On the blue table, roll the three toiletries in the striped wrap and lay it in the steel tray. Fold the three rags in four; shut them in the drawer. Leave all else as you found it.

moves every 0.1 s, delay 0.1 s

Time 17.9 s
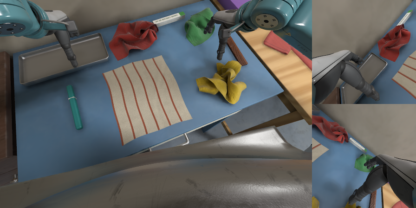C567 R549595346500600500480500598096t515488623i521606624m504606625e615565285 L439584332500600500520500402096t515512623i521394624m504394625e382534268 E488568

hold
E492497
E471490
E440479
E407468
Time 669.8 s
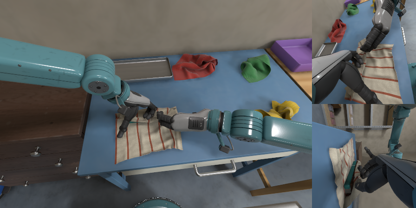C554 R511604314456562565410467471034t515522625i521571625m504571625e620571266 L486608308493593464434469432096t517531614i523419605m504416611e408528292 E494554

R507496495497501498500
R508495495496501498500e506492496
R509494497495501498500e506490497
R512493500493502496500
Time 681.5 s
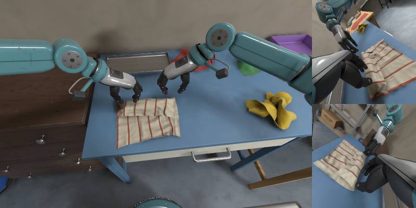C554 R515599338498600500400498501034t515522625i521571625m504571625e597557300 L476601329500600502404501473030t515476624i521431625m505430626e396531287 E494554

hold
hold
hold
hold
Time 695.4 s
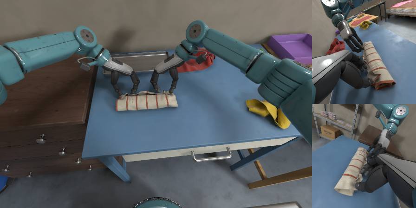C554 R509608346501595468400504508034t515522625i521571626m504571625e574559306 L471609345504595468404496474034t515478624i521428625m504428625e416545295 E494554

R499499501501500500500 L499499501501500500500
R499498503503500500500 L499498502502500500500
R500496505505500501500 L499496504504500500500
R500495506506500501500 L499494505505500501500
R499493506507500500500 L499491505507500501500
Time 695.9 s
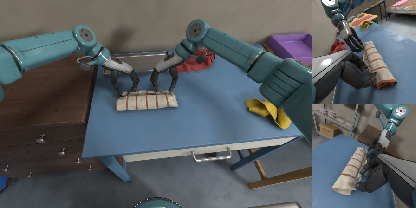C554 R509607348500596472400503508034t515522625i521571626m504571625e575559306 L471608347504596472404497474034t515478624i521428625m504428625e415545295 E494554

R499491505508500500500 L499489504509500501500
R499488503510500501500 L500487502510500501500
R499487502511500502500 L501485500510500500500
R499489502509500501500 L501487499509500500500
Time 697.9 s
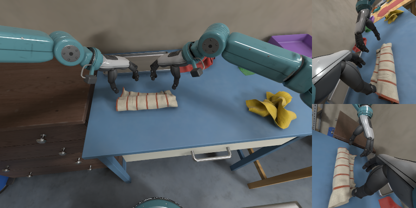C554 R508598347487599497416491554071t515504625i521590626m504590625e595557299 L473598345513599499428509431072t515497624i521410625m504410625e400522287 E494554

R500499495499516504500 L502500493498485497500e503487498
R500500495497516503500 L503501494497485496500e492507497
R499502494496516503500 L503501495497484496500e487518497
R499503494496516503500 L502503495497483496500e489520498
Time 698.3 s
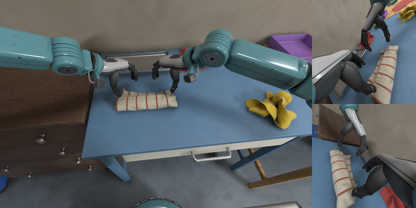C554 R507598345482598498431489572071t515504625i521590626m504590625e598559297 L474598342518598500445510417072t515497624i521410625m504410625e401517286 E494554

R500503494496516503500 L503502495497483496500e491518498
R500502494495516503500 L503502495497484496500e494517499
R499502493495515503500 L502503494496484496500
R499503494496515503500 L502503494496484496500
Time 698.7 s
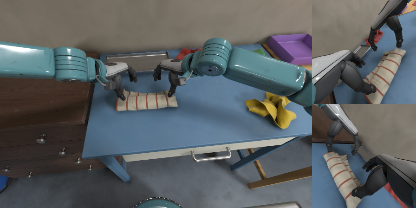C554 R507599343477597497451491587071t515504625i521590626m504590625e598562296 L475599340523597501467508406072t515497624i521410625m504410625e397525285 E494554

R499503493496516503500 L503502494497484496500
R499503493496516503500 L503502495497484496500
R499503494496515503500 L503503495497485497500
R499505494496513502500 L503506495497487497500
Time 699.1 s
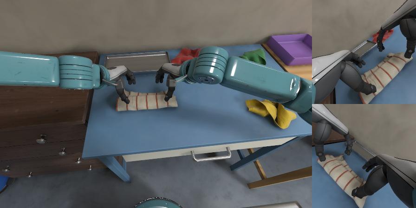C554 R507600340472596497472495596071t515504625i521590626m504590625e597565295 L477600338528596502491504401072t515497624i521410625m504410625e396530286 E494554

R499508496497512501500 L502508496497490498500
R498511497498509501500 L502511497498493499500e505506504
R498514498498506500500e496505500 L502514499499496500500e506506504
R499515499498504500500 L501515500499497500500
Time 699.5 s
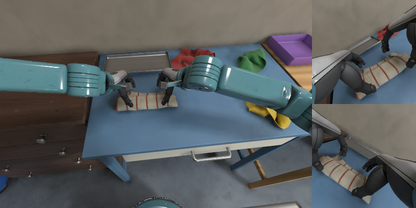C554 R506604338469595498488498599071t515504625i521590626m504590625e594569294 L478604336531595502505501400072t515497624i521410625m504410625e398534287 E494554

R499514499499504500500 L501514500499497500500
R499513499 L501512499
R500510500 L501510500
R500508500 L500509500
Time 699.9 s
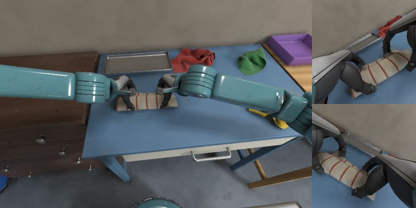C554 R506609338469595498492500600071t515504625i521590626m504590625e593572294 L478609336530595503508500400072t515497624i521410625m504410625e400538288 E494554

R500508499 L500508500
R500508500 L500507500
R500507500 L500508500
R500506500 L500507500
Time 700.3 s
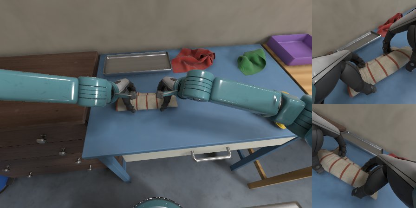C554 R506613338469595498492500600071t515504625i521590626m504590625e593573293 L478613336530595503508500400072t515497624i521410625m504410625e400540288 E494554

R500505500499500500500 L500505500
hold
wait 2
Rt500504500i500497500m500495500 Lt500494500i500505500m500505500
R500501500 L500500499
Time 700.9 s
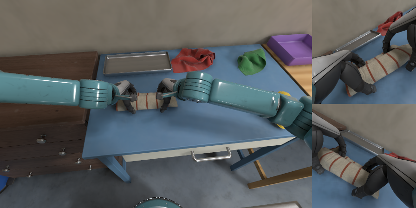C554 R506614338469595497492500600071t515504625i521590626m504590625e593574292 L478614336530595503508500400072t515497624i521410625m504410625e401542288 E494554

Rm500495500 Lt500494500i500505500m500505500
Rt500503500i500497500m500495500 L500501500500500499500t500495500i500505500m500505500
Rt500503500m500495500 L500501500t500495500i500505500m500505500
R501501500t500503500i500497500m500495500 Lt500496500i500505500m500505500
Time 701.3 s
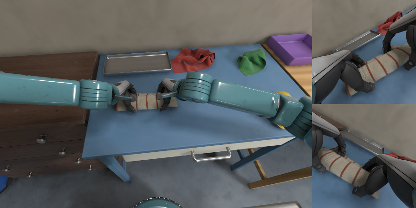C554 R506615338469595497492500600062t515507625i521586626m504584625e593574292 L478615336531595503508500400059t515490624i521416625m504416625e400542288 E494554

Rt500503500i500497500m500495500 Lt500496500i500505500m500505500
Rt500504500i500496500m500495500 Lt500496500i500505500m500505500
Rm500495500 Lt500496500i500505500m500505500
Rt500504500i500496500m500495500 Lt500496500i500505500m500505500
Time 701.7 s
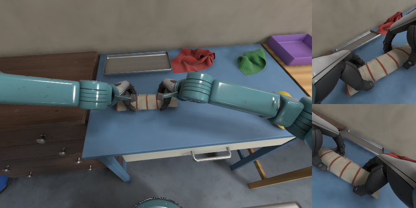C554 R506615338469595497492500600053t515511625i521582626m504577625e593574292 L478615336531595503508500400047t515485624i521423625m504422625e400542288 E494554

Rt500504500i500495500m500495500 Lt500496500i500505500m500505500
Rt500504500i500494500m500495500 Lt500496500i500505500m500505500
Rt500505500i500494500m500494500 Lt500496500i500505500m500505500
Rt500505500i500493500m500494500 Lt500495500i500505500m500505500
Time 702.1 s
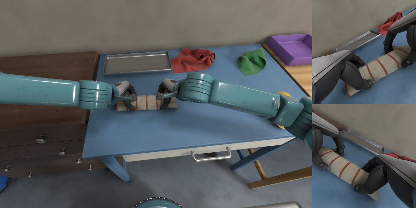C554 R506615338469595497492500600043t515516625i521577626m504572626e593574292 L478615336531595503508500400040t515483624i521428625m504427625e400542288 E494554

Ri500493499m500494499 Lt500499500i500506500m500506500
Rt500501499i500493499m500498499 Li500507500m500506500
Ri500493500 Li500508499m500507499
Li500508499m500507499
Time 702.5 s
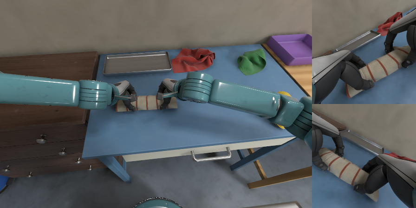C554 R506615338469595497492500600040t515515625i521570626m504570626e593574292 L478615336531595503508500400039t515486625i521431626m504431626e400542288 E494554

Rt500502500i500496500 Lt500497499i500504499m500507499
Rt500507500i500496499m500498500 Lm500507499
Rt500512499i500493498m500496499 Lt500494500i500503499m500502499
Rt500513499i499492498 Lt500489499i500505498m501502498
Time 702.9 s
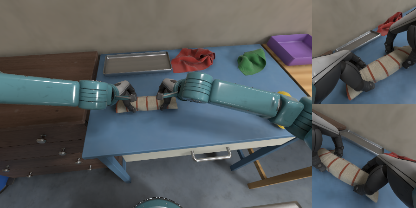C554 R506615338469595497492500600040t515513624i521568626m504569626e593574292 L478615336531595503508500400039t515489624i521435626m504435626e400542288 E494554

Rm501495499 Lt500488499i500506498
Li499506499m500503499
R500500500t501513499 L500499500
R500499500 L500498500
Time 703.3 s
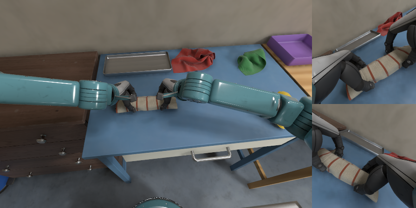C554 R506615338469595497492500600039t515514625i521568626m504569626e593574292 L478615336531595503508500400039t515488624i522434625m504434625e400542288 E494554

R499497500 L500497500t500489499i500507498
R499496500t501514498i500491497 L500496500t501488499
R499495500500501500500i500491498 L500495500e501494501
R500495500 L500495500
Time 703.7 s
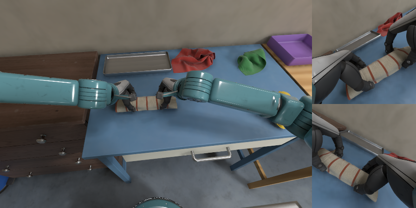C554 R506613338469595497492501600039t515514625i521568626m505569626e593574292 L478613336531595503508500400038t515488624i521435626m504434626e400542288 E494554

R500493501 L500493500m500505498
R500492501m500495498 L500492501t500488499i499506498
R500490501 L500491501
R500490500 L500490501i500507499
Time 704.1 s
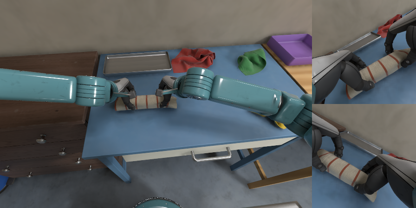C554 R506611338469595497493501600036t515516624i521566626m505568626e592573293 L478611336531595503507500400037t515487624i521436625m504434626e400539288 E494554

R500490500 L500490501
R500491501 L500491501t501487499
R500493501 L500493500
R500495501 L500495500t501486499i499508498m501506499
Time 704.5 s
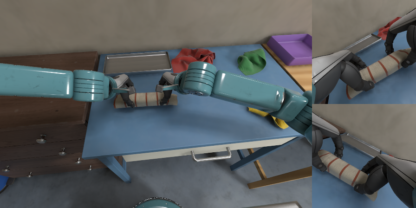C554 R506607338469595497493501600036t515516624i521566626m505568626e592571294 L478607336531595502508500400037t515487624i521436626m504434626e399537288 E494554

Ri500493498 L500497500
R500499500
Lt501486498
Li500509497
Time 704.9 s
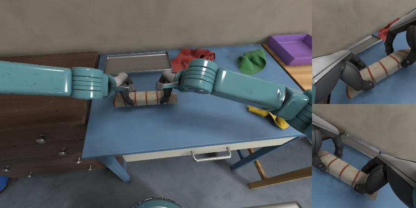C554 R506605338469595497493501600036t515516624i521566626m505568626e592571294 L478605336531595502508500400036t515487625i521436626m504435626e399536288 E494554

hold
hold
Lm500506498
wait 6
B502500500
B504501500
B505501500
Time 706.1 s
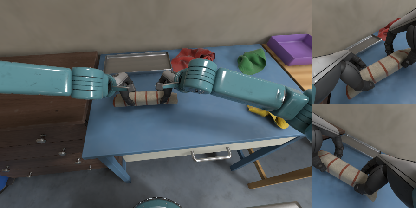C554 R506605338469595497493500600036t515516624i521566625m505568626e592571294 L478605336531595503508500400036t515487624i521436626m504435626e399536288 E494554

B506501500
B507501500
B508502500
B509502500
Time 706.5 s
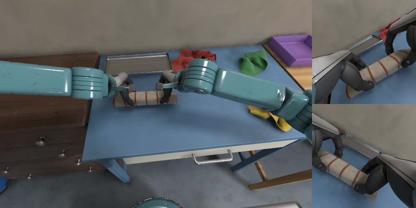C554 R505605338469595497493501600036t515516624i521566625m505568626e592571294 L478605336531595502508500400036t515487624i521436626m504435626e399536288 E494554

B509502500
B510502500
B510502500
B510502500
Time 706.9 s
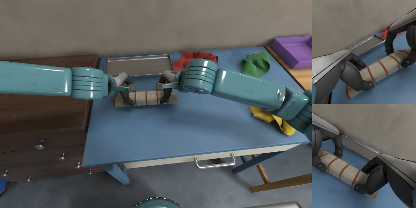C554 R505605338469595497493501600036t515516624i521566625m505568626e592571294 L478605336531595502508500400036t515487624i521436626m504435626e399536288 E494554

B509501500
B509501500
B508501500
B507502500
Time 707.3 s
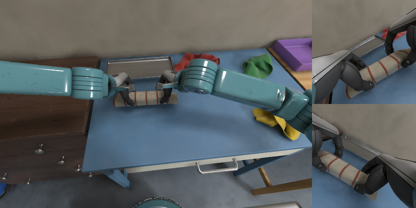C554 R505605338469595497493501600036t515516624i521566625m505568626e592571294 L478605336531595502508500400036t515487624i521436626m504435626e399536288 E494554

B506502500
B504501500
B503500500
hold
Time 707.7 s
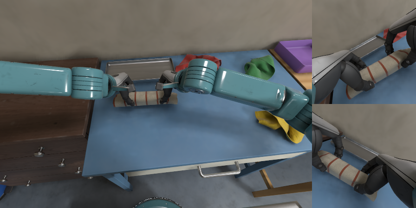C554 R506606338469595497493501600036t515516624i521566625m505568626e592571294 L478605336531595502508500400036t515487624i521436626m504435626e399536288 E494554

hold
B501500500
B503501500
B505501500
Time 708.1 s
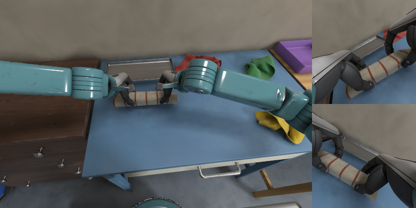C554 R506605338469595497493501600036t515516624i521566625m505568626e592571294 L478605336531595502508500400036t515487624i521436626m504435626e399536288 E494554

B507501500
B508502500
B508502500
B509502501
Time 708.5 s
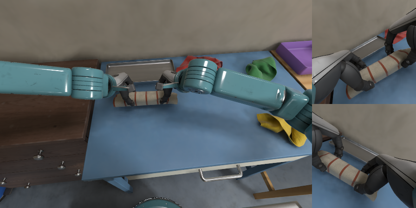C554 R505605338469595497493501600036t515516624i521566625m505568626e592571294 L478605336531595502508500400036t515487624i521436626m504435626e399536288 E494554

B509502501
B510502500
B510501500
B510501500
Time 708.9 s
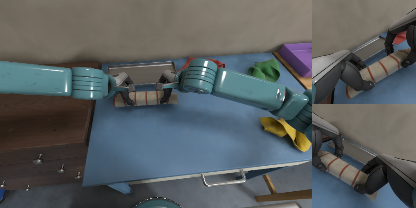C554 R506605338469595497493501600036t515516624i521566625m505568626e592571294 L478605336531595502508500400036t515487624i521436626m504435626e399536288 E494554

B509502500
B508502500
B508502500
B507501500
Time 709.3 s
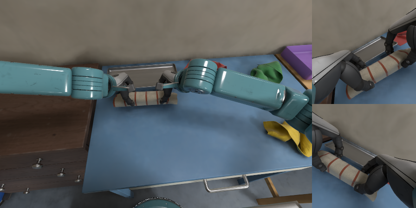C554 R506605338469595497493501600035t515516624i521565625m505568626e592571294 L478605336531595502508500400036t515487624i521436626m504435626e399536288 E494554

B505501500
B503501500
B502500500
hold
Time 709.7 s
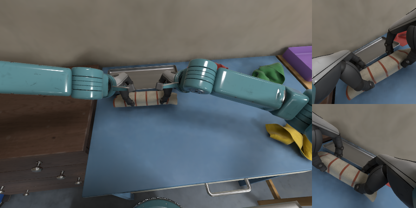C554 R506606338469595497493501600034t515517624i521563625m505569626e592571294 L478605336531595502507500400036t515487624i521437625m504435627e399536288 E494554

B501500500
B502501500
hold
hold
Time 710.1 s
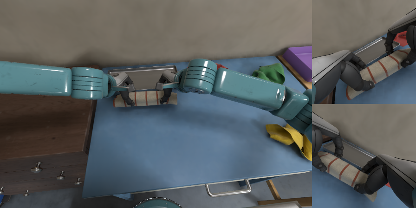C554 R505605338469595497493501600034t515517624i521563625m505569626e592571294 L478605336531595503508500400036t515487624i521437625m504435627e399536288 E494554

hold
hold
hold
hold
hold
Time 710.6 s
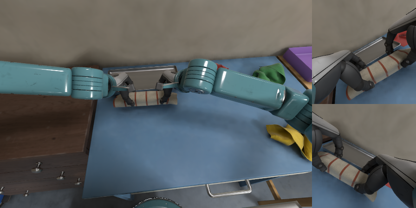C554 R506606338469595497493501600034t515517624i521563625m505569626e592571294 L478605336531595502507500400036t515487624i521437625m504435627e399536288 E494554

hold
hold
hold
hold
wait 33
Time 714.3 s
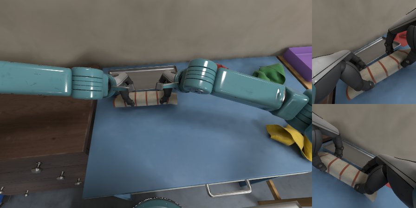C554 R506606338469595497493501600034t515517624i521563625m505569626e592571294 L478605336531595502507500400036t515487624i521437625m504435627e399536288 E494554

hold
hold
hold
hold
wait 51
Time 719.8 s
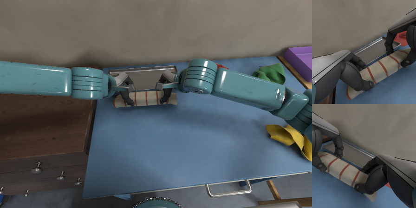C554 R505606338469595497493501600034t515517624i521563625m505569626e592571294 L478605336531595502507500400036t515487624i521437625m504435627e399536288 E494554

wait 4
R499500502498500500500 L499500502498500500500
R498499505495500500500 L498499505496500500500
R497498509492500499500 L496499509493500500500
R496499511491500499500 L495499511491500499500
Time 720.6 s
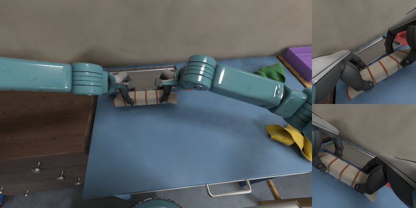C554 R505605339469595493493505600034t515517624i521563625m505569626e591570295 L478605338531595498507496400036t515487624i521437625m504435627e400535288 E494554

R496499512490500499500 L495499512490500499500
R496499512489500499500 L496499512490500499500
R497500512489500499500 L497500513490500499500
R498501512490500499500 L498501513490500499500
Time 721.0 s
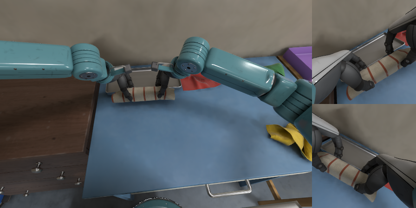C554 R503605344471593478493521598034t515517624i521563625m505569626e586568299 L476605342532593484507481402036t515487624i521437625m504435627e402532289 E494554

R499502512490500499500 L499502513490500499500
R499502512490500499500 L499503512490499499500
R499503513 L499503512
R499503513 L498503512
